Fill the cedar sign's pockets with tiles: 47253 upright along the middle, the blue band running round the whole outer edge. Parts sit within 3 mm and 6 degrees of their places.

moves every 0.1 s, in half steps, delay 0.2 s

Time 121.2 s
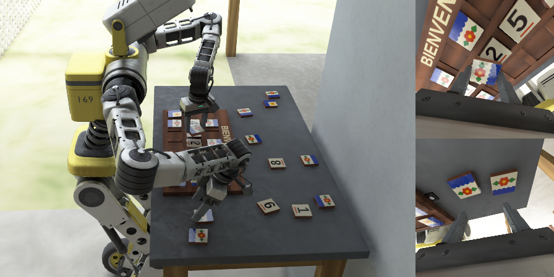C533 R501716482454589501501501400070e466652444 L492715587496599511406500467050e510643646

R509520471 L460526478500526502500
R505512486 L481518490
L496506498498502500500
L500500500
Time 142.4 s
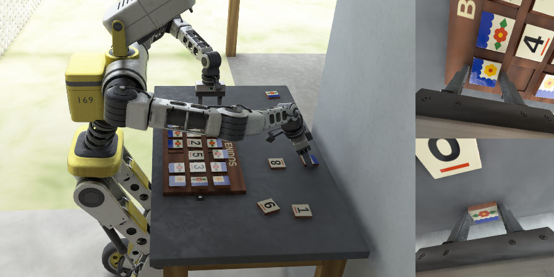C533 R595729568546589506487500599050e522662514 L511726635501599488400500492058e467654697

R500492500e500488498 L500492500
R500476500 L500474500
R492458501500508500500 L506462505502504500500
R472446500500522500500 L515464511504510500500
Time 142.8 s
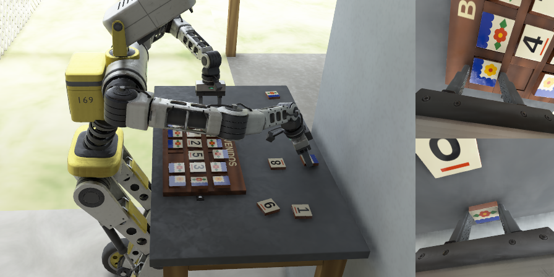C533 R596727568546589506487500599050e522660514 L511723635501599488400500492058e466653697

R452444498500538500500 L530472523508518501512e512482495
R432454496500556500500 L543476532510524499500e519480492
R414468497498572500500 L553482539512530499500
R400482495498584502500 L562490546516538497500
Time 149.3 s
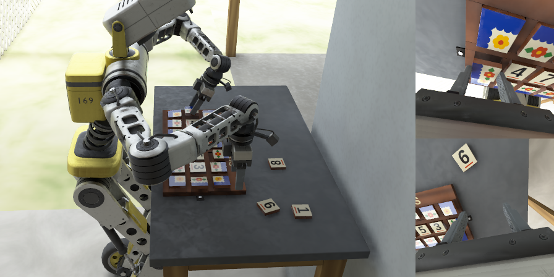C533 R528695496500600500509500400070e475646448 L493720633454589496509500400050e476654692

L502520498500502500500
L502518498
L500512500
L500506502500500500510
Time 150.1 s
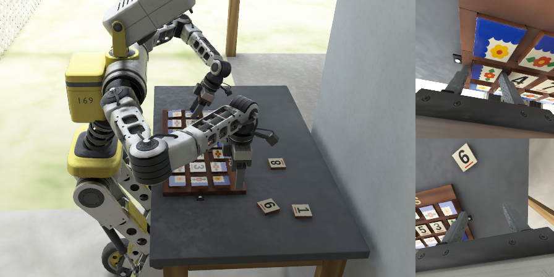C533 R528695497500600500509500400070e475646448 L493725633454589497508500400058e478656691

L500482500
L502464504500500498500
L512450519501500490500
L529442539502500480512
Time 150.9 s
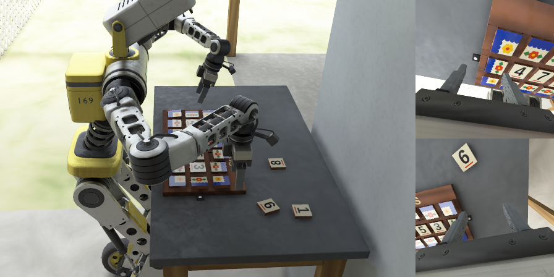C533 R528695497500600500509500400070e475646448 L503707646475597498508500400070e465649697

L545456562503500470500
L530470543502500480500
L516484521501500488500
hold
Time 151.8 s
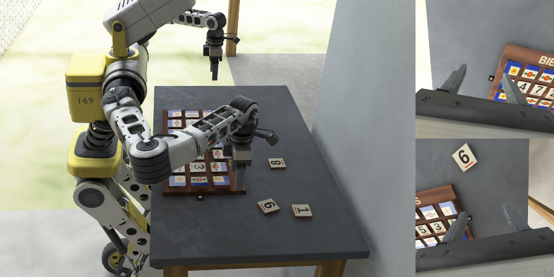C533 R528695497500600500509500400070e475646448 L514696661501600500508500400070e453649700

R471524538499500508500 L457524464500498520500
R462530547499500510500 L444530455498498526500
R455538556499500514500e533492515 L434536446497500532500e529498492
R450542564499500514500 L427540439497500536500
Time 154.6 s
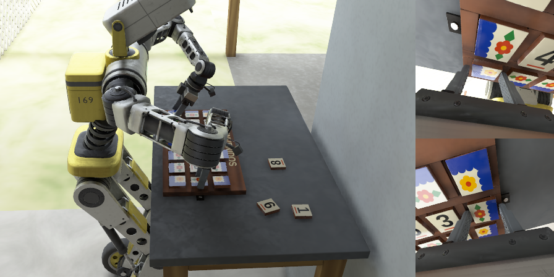C533 R502724528478597488508490401050e503649467 L477724632449586496508501400050e470657695

R500498500 L500496500
R500484500 L500482500
R500470500 L500470500
R498476504506500501500 L498480500500500504500
R497490508512500503500 L498494500499500508500
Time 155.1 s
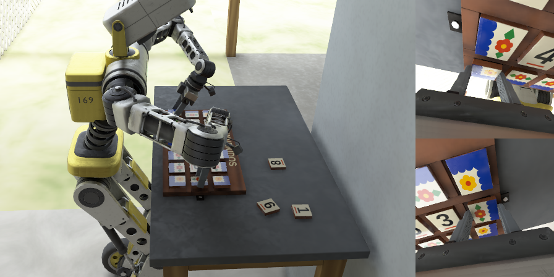C533 R502722528479597488508490401050e503647466 L477721632449586496508501400050e470656695

R497500510514502503500 L498500500497502510500e508496497
R497506510512502503500 L498500502497502508500
L500500500500500504500
R500500502502500500500 L500502500
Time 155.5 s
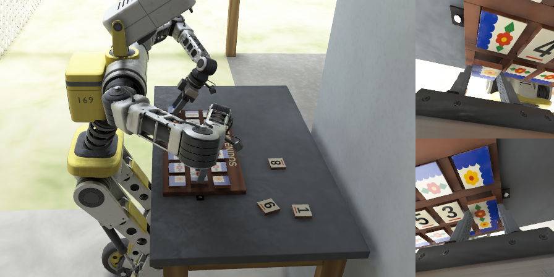C533 R502720530477597496508498400050e500648463 L476719632445583496508500400050e471656695

hold
R500500500
R500502500
R502510498 L498508498
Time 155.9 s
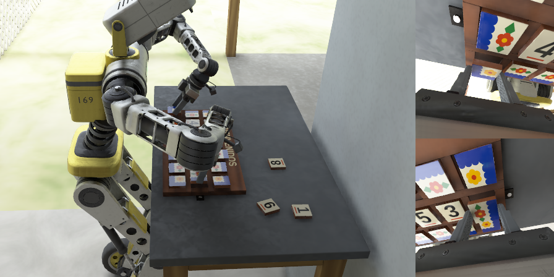C533 R502720530476597498508500400050e500648463 L476720632444582496508500400050e471656694

R504518498500498500500 L498516498
R504520500 L500520498
R502518500 L500518500
R500512500 L500512500
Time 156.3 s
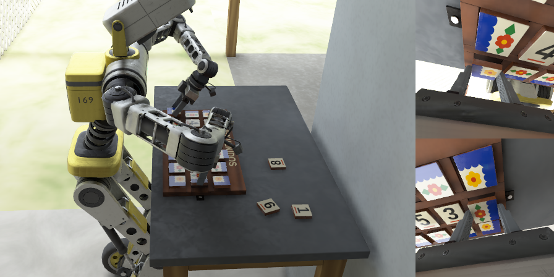C533 R502723530476597498509500400050e500650464 L476722632444582496508500400050e472657694

R500506500500500500510 L500506500500500500510
R500504500502500500508 L500502500500500500508
hold
hold
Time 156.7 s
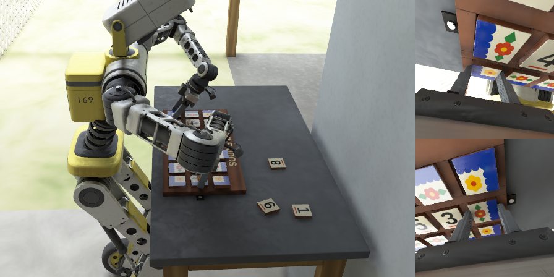C533 R502725530477597497509499400059e501651464 L476724632443582496508500400059e472658694

R498496500 L500498500
R500482500 L500482500
R502466500 L502464496
R506472501500500498500 L510464483501500494500
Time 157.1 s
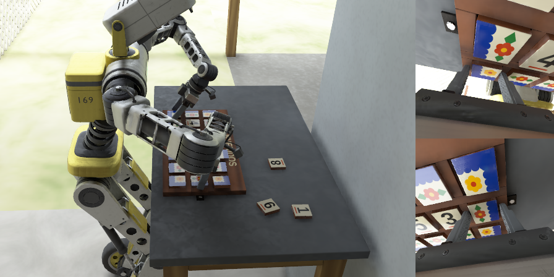C533 R502724530476597498509500400058e500650463 L476724632443582496508500400058e472657694

R512484499500500496512 L519470464501500486500
R522488500501500492500 L531478440502500480500
R528488498501500490500 L541484421502500474500
R534492499501500488500 L546492406503500468500e586482437
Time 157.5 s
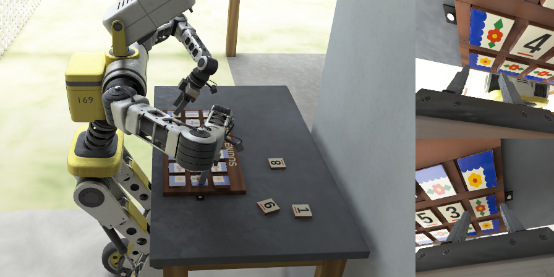C533 R504719530479598498509500400070e499648463 L479716626450586496508500400058e478654691

R536494499501498486500 L549498396501498464500e587480423
R538496499501498484500e498490498 L548502392501498464500
R538498499501500484500e498490498 L543504393501498464500
R534500499501500488500 L536506405501498466500
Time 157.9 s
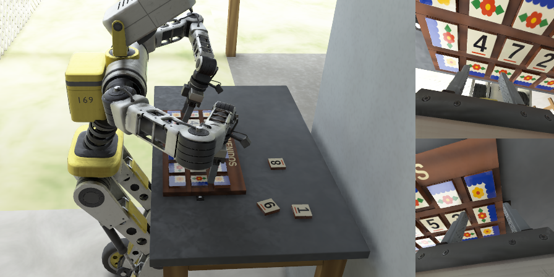C533 R512717530489599499510500400070e499646462 L489715605473596498508500400058e497651673

R528500498501500490500 L529506420502500472500
R520500500501500492500 L521506442502500480500
R514500499501500494500 L513506461499500486500
L508504483499500492500
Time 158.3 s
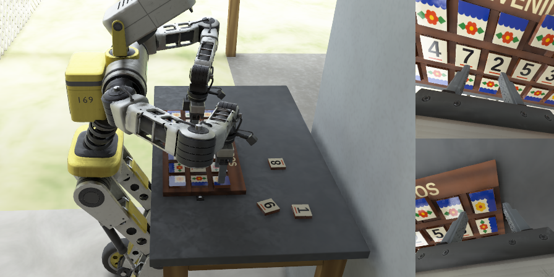C533 R519717530498600500510500400070e499646463 L496716585495600500509500400058e508649654

R502500500 L502502496
hold
hold
R498514502490500497500 L496516502499500510497
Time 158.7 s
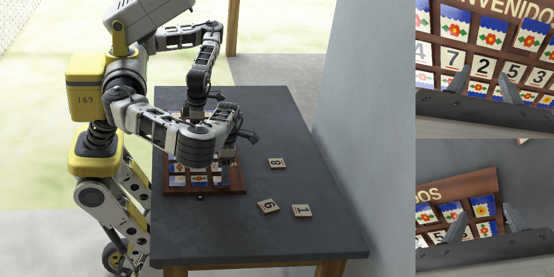C533 R520717529500600500510500400070e499646462 L498717581500600500509500400058e509649651

R496530504480500496500 L494530503498500518497
R496534504486500499500 L496534504499500512500
R498528500 L498530502
R498518498 L498520500
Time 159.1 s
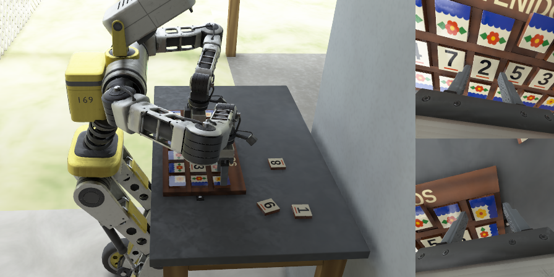C533 R520722530501600491509491401070e504647467 L497722582492600499509500400055e509653653

R500510498 L498510500
R500504500
L500502500
R500502500498500500471 L500502500500500500486
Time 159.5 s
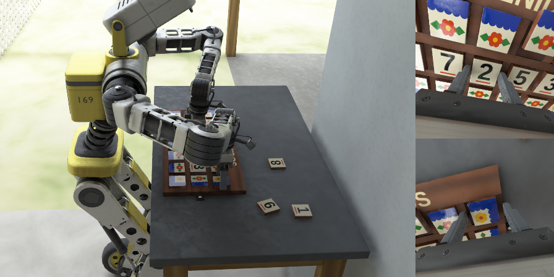C533 R520725530501600491509491401070e504649467 L497725582492600499509500400055e509655652

L500500500
hold
hold
R500498500 L500496500
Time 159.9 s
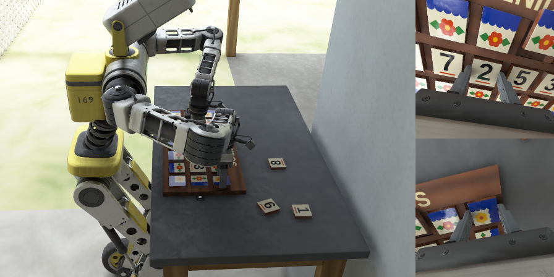C533 R520725530501600490509490401050e504649468 L497725582492600499509500400050e509655652

R500484500 L500484500
R500470500502500500500 L500472500
R500476504506500499500 L502478500500500496500
R499490508510500501500 L504490500501500490500
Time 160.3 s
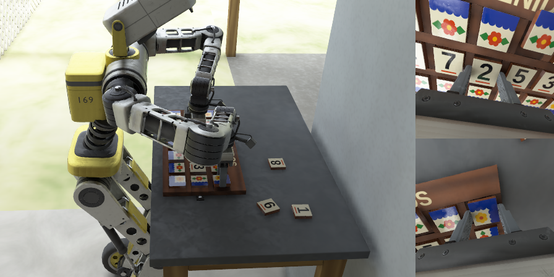C533 R520722530501600491509491401050e504647467 L497722582492600499509500400050e509654653

R499500508512500501500 L504498498501500488500
R499504506512502501500 L502502498503500490500
hold
hold
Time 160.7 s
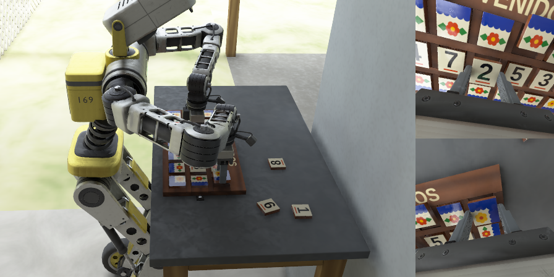C533 R519721531501600499509499400050e501648464 L497721582499600500509500400050e509652651

hold
R500510502 L500510502
R498518502 L500520502500502500500
R500520500e504504504 L500520502
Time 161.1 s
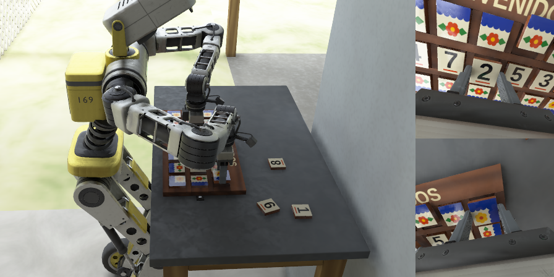C533 R519722532501600500509500400050e501649464 L497722582500600501509501400050e509652651

R500518500e504502502 L500516500e502504496
R500510500e502504502 L500512500
R500506500500500500510 L500508500500500500510
R500504500500498500508 L500504500498500500508
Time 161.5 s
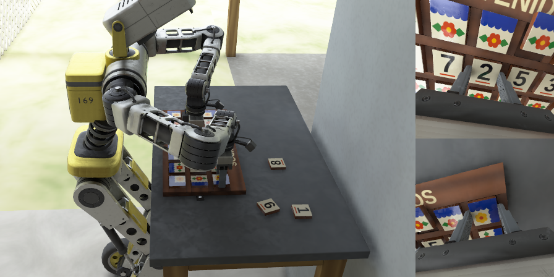C533 R519725532501600500509500400050e502649465 L497725582500600501508501400050e510654651

L500502500500500500500
R500500500500500500500
R500498500 L500498500
R500482500 L500482500
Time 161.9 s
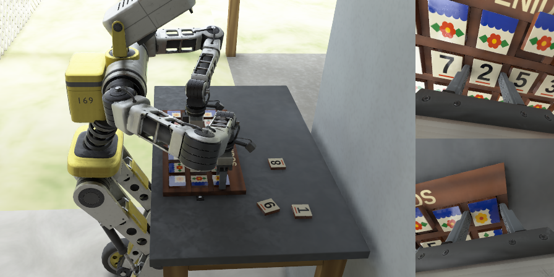C533 R519726532501600500509500400058e502650465 L497726582500600500508500400058e509654651

R500466500500498500500 L502464502
R499470508500490500500 L509456517
R501480516500478500512 L519456534500500500512
R502484528500464500500 L529458555
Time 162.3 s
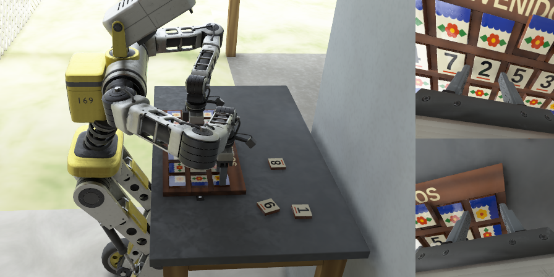C533 R519721532501600500512500401058e501648465 L498719583500600500508500400058e509650653

R503486534500454500500e524486526 L536458573
R502488542500444500500e529486535 L540462594
R502490546500438500500e531490541 L541468606
R500494548500436500500e530492545 L536470614500500500500
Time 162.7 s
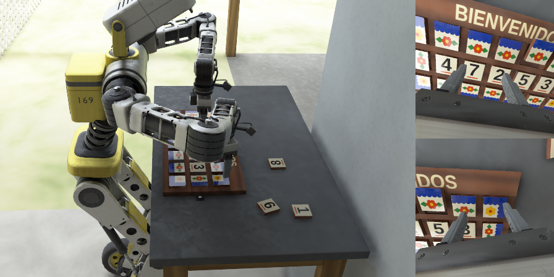C533 R520717540501600500545500411070e506645471 L506710599500600500508500400070e499645670

R502496548500434500500 L530470615
R502498550500434500500 L526470617
R502500548500436502500 L520472620
R502500548500436500500 L513472622
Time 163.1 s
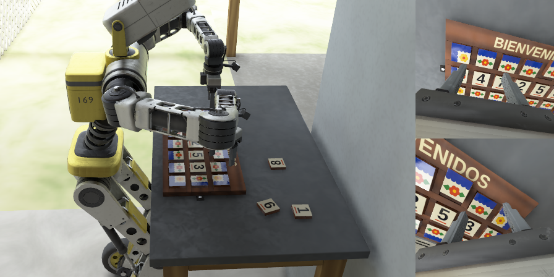C533 R520716551500600500583500444070e513644481 L513703625500600499508499400070e480644689

R500500548500436500500 L506474619e410500540
R500500542500442500500 L501476604
R501500534500452500500e513498535 L496478588
R502500526500464500500e510496527 L494484566
